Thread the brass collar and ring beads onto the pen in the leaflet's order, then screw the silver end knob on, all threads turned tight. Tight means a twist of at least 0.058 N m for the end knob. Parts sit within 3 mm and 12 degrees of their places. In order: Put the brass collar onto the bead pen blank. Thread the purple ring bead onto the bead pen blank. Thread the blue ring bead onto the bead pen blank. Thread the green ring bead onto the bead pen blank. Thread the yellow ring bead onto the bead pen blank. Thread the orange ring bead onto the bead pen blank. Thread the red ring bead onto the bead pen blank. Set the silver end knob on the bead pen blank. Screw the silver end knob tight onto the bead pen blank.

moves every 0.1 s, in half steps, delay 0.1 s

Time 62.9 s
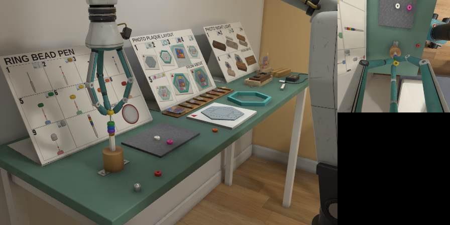C520 R466567436500600500548500412010t500494699i512506699m487507699e545484477

R502516496t500501500i500500501m501500500
Rt500499500i501500500m499501500
Rt500498500i501501500m499501500
Rt500497500i502501499m498501500
R499498497t500497500i502502500m498501500
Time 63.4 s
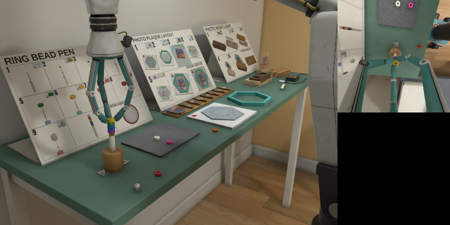C520 R466571436500600500548500412013t500493699i514506700m485508700e545486478

Rt500488500i507505500m493504500
Rt500488500i505504500m494504500
Ri502502500m497502500
Rm501500500
Rm502499500
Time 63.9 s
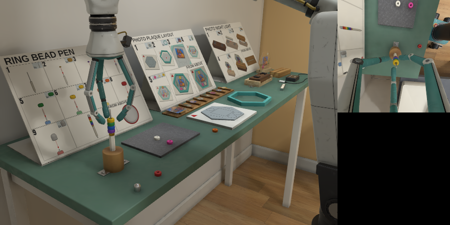C520 R466571436500600500548500412032t500479699i520511700m479512700e545486477

hold
hold
R501486498
R501472498
R501448498
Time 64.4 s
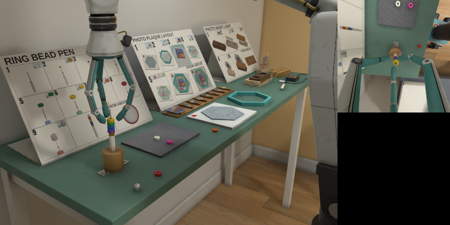C520 R466570436500600500548500412030t500479699i519510700m481511700e545486477

R501430498
R501430498
R500442496
R502466496
hold
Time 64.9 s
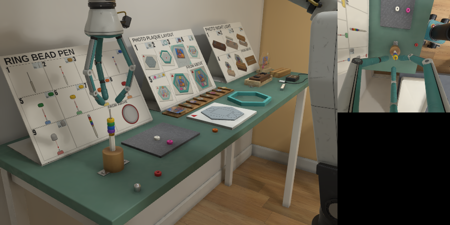C520 R466559436500600500548500412030t500479699i519510700m481511700e546481476

hold
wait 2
Rt500499500i501501500
Rt500489503i509506503m491506503
R499498497t500465506i530518506m470518506
Rt500442503i550529503m449529503
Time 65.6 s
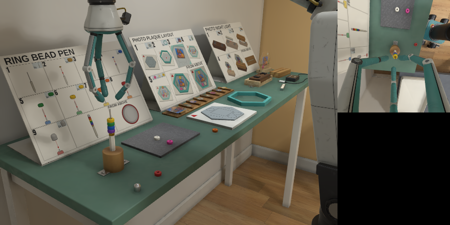C520 R466557436500600500548500412035t500476700i521512700m479512700e547480476

Rt500441497i553530496m447530496
Rt500461494i536521493m465520493
Ri517510495m484510495
hold
hold
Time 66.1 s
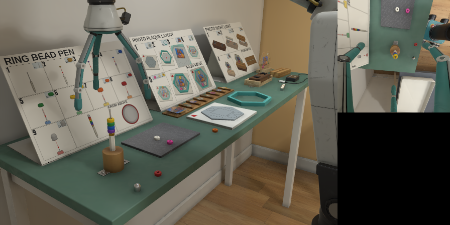C520 R466557436500600500548500412175t500405700i582548700m418547699e546480476

R510502503503500504500t500503500i497498500m503498500
R521508512503500506500t500509500i492495500m508495500
R539516524505500516500t500512500i489494500m511493500e551472548
R558524536507500524500t500512500i490494500m511494500e574464568
R572530544510500533500t500512500i490494500m511494500
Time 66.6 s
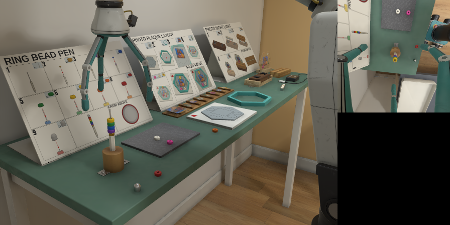C520 R469559438495600502548504412157t500415700i574543700m427542699e550478479

R580534546511500538500t500512500i490494500m511494500
R580536546511500538500t500512500i490494500m511494500
R580536546509500537500t500512500i490494500m511494500
R580538546509500533500t500512500i490494500m511494500
R580538546509500530500t500512500i490494500m511493500
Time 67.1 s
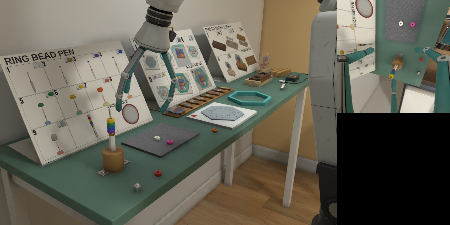C520 R483566449469595509544523413119t500435700i558533699m444533699e570470494

R578538545509500525500t500512500i489494500m511493500
R575536546506498522500t500512500i489494500m511494500
R575536546505498516500t500512500i489494500m511494500e577498535
R574536548503500511500t500512493i490494498m511494491e574504536
R573536547t500512482i490494487m510494481e569512536
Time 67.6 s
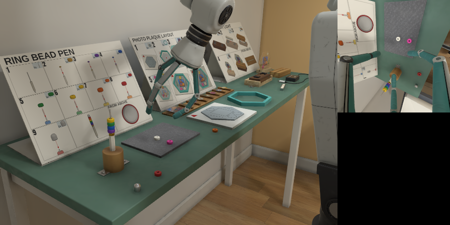C520 R497574460454588513540534415080t500454699i541524699m461523699e587467502

R572536548501500498500t500512472i490494479m510494471e568520538
R569536549499500493500t500511476i489494472m509495477e569524540
R568534551496500486500t500511486i491495480m508495487e568528538
R568534551494500481500t500509496i492495490m507496497
R566534550493500476500t500503499i498499497m503498499
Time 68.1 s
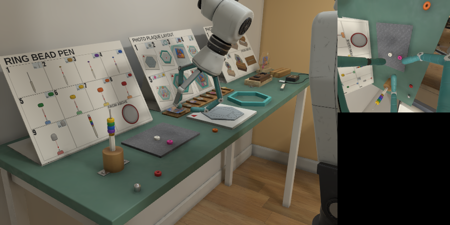C520 R511581471456589512541532414040t500474668i523514668m478513668e600470509

R565534552491500470500t500503500i496498500m502498500e561558543
R563534551491500466500t500503499i497498499m503498499e554566543
R562534553491500463500t500502500i498499500m501499500
R563534551489500462500i499499500e536566534
R563534551488500459500e528568532
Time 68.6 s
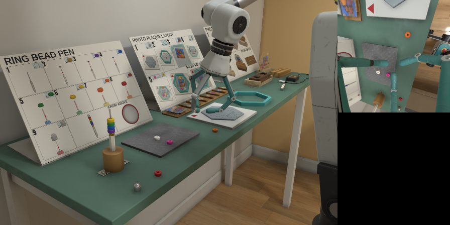C520 R526589482476597507546518413030t500479667i519511667m482510667e611480517

R560538549489500462500e518562526
R554550543491500467500e510548519
R543558535495500477500e506554519
R530556521497500485500e506556519
R517546511e505552516
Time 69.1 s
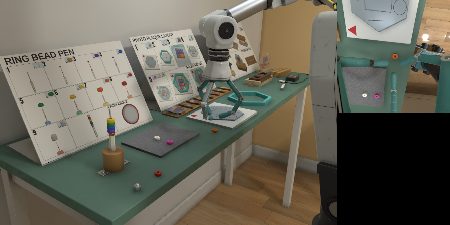C520 R538599490498600500548501412030t500479668i519511667m482510667e615491522

R508528502
hold
hold
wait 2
R498506499
R498516499
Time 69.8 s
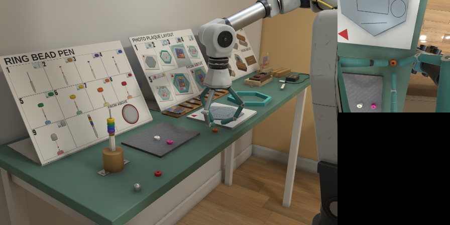C520 R540604492500600500548500412030t500479668i519511667m482510667e615497524

R500526500
R500532500
R501532498
R499528497
hold
